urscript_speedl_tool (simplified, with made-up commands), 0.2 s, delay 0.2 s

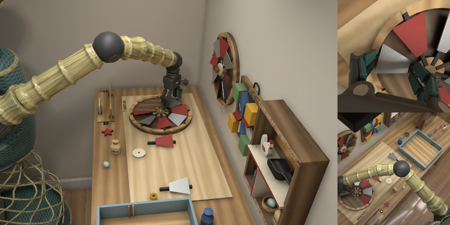R 53 1009 1570, 0 100 2, -60 1 -80, 91. Camera 1065, 2 57 82, 100 -4 0

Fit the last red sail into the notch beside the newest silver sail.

speedl(in_tool([0.089, 0.122, -0.082, 0.60, 0.23, 0.42]), a=5)
rq_move(49)
